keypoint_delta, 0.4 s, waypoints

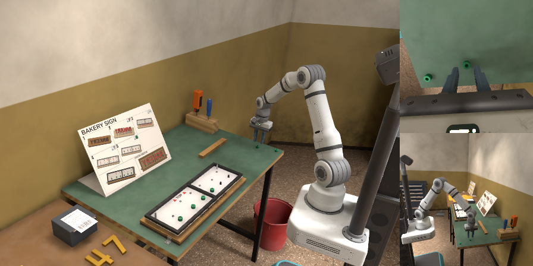R 371 895 1719, 0 100 0, -84 0 54, 30. Base. Camera 1762, 3 45 89, 100 -6 0

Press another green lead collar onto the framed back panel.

R500508500500500501500500501 B500500500
